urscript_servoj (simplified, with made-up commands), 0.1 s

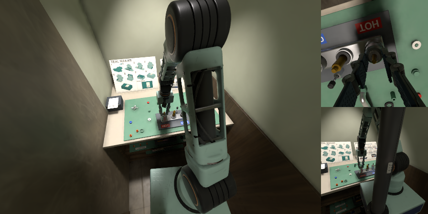R joints -17 29 -9 115 7 37 -4, 464 68 116, 0 0 -100, -12 99 0, 30. Torso joints 399. Base. Camera -2 129 713, 66 -5 -75, -8 -100 0
servoj([-0.2903, 0.4988, -0.1617, 2.0013, 0.1266, 0.6506, -0.0705])
rq_move(200)
set_torso([0.399])
set_base([0.000, 0.000, 0.0000])

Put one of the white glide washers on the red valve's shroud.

servoj([-0.2905, 0.4995, -0.1617, 2.0022, 0.1265, 0.6489, -0.0702])
rq_move(190)
